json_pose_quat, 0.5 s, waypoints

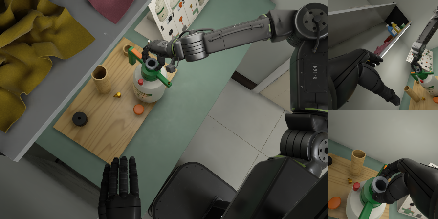R 557 -221 240, 4 25 -97, 99 -12 1, 35, tips 13 14 105, 20 62 105, 5 62 105, -9 36 47, -18 35 43. L 360 121 537, 37 -44 -82, -53 63 -57, 81, tips 13 10 103, 18 -89 104, 3 -90 105, -11 -90 102, -24 -88 86. Base. Camera 347 113 1039, 10 -28 -96, -80 -60 9
{"right": {"position": [0.557, -0.221, 0.240], "rotation": [0.082, -0.741, -0.658, -0.101], "gripper": 0.035, "thumb": [0.013, 0.014, 0.105], "index": [0.020, 0.062, 0.105], "middle": [0.005, 0.062, 0.105], "ring": [-0.009, 0.036, 0.047], "little": [-0.018, 0.035, 0.043]}, "left": {"position": [0.360, 0.121, 0.537], "rotation": [0.102, -0.327, 0.896, -0.282], "gripper": 0.081, "thumb": [0.013, 0.010, 0.103], "index": [0.018, -0.089, 0.104], "middle": [0.003, -0.090, 0.105], "ring": [-0.011, -0.090, 0.102], "little": [-0.024, -0.088, 0.086]}, "base": [0.000, 0.000, 0.000]}

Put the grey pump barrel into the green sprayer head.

{"right": {"position": [0.557, -0.220, 0.239], "gripper": 0.055, "thumb": [0.013, 0.004, 0.105], "index": [0.020, 0.073, 0.105], "middle": [0.005, 0.073, 0.105], "ring": [-0.009, 0.034, 0.050], "little": [-0.018, 0.034, 0.046]}, "left": {"position": [0.361, 0.121, 0.537]}}
